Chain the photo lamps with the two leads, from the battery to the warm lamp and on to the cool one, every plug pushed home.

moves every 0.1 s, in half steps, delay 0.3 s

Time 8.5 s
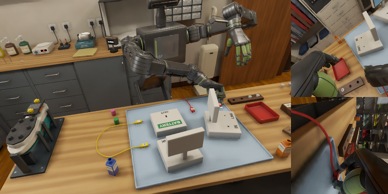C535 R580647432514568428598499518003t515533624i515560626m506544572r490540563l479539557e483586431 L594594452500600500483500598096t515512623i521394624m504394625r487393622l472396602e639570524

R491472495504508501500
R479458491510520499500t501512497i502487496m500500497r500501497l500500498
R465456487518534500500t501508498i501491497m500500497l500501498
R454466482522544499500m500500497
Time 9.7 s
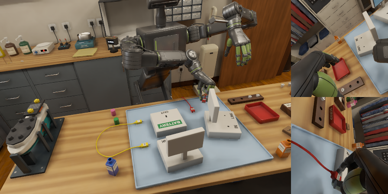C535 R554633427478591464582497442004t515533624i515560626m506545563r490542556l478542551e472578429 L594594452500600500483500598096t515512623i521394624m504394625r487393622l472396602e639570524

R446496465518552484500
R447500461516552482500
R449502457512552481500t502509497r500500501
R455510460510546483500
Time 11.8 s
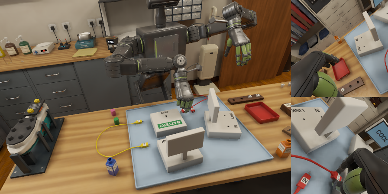C535 R532636414494600499521500402005t515532624i516560626m506545563r490543557l478542551e451586429 L594594452500600500483500598096t515512623i521394624m504394625r487393622l472396602e639570524

R496502498504500488500m500500502r500499502l500499502
R496502498504500486500m500500502
R494502497502500486500r500500501
R492502497502500486500
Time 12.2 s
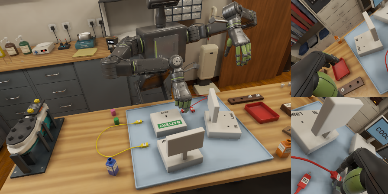C535 R531636414502600501521500402005t515532625i516560626m506544566r490541559l478540554e446587429 L594594452500600500483500598096t515512623i521394624m504394625r487393622l472396602e639570524

R494502497504500488500
R494502497504500488500
R494502497504500486500
R494502497504500486500
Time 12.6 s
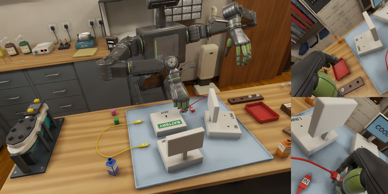C535 R531636414511599502521500402005t515532625i516560626m506544567r490542560l478540554e441589431 L594594452500600500483500598096t515512623i521394624m504394625r487393622l472396602e639570524

R494502497504500486500
R492502497504500488500
R489500494503500490500
R485496494501500492500
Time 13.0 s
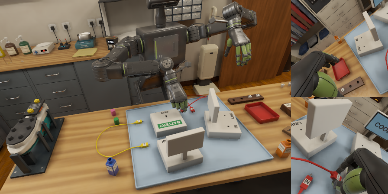C535 R530636415521598504521500402005t515532625i516560626m506544567r490542560l478540554e435591432 L594594452500600500483500598096t515512623i521394624m504394625r487393622l472396602e639570524

R479494493501500494500
R477494493502500496500
R477498491502500496500
R479502491
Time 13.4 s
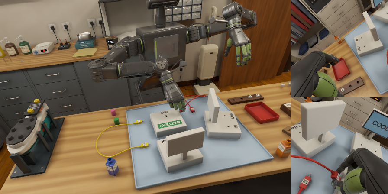C535 R527634414527596505521500402005t515532625i516560626m506544567r490542560l478540554e429592435 L594594452500600500483500598096t515512623i521394624m504394625r487393622l472396602e639570524

R487504494
hold
hold
hold
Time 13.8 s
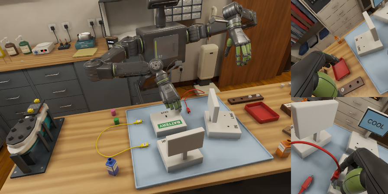C535 R523634413529596506521500402005t516532625i516560626m506544567r490542560l478540554e425592437 L594594452500600500483500598096t515512623i521394624m504394625r487393622l472396602e639570524

hold
hold
hold
hold
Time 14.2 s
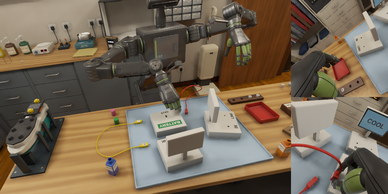C535 R523634413529596506521500402005t516532625i516560626m506544567r490542560l478540554e425592437 L594594452500600500483500598096t515512623i521394624m504394625r487393622l472396602e639570524

hold
hold
hold
hold
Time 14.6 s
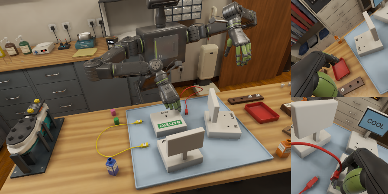C535 R523634413529596506521500402005t516532625i516560626m506544567r490542560l478540554e425592437 L594594452500600500483500598096t515512623i521394624m504394625r487393622l472396602e639570524

R499502496t499509497i501490496
R501490496t500512496i502487495m500500498r500500498l500501499
R501476496t500513496m500500497l501501498
R489470491498500498500r500501497
R474476486m500501498l500501498
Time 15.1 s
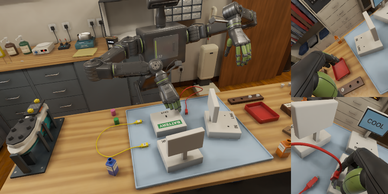C535 R523633413529596506521500402004t515532624i516559625m506544567r490542560l478540554e425592437 L594594452500600500483500598096t515512623i521394624m504394625r487393622l472396602e639570524

R450488479498500498500
R435502471499500496500
R435510471499500496500
R449514477
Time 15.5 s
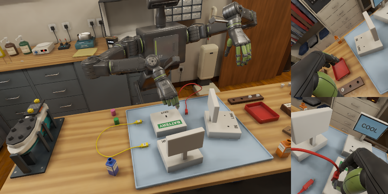C535 R518627411530595505520498402005t514532624i516559625m506545564r490542557l478542551e420590440 L594594452500600500483500598096t515512623i521394624m504394625r487393622l472396602e639570524

R470520484
R489522491500500500500
R497516496
Rt503513496m500500499r499501499
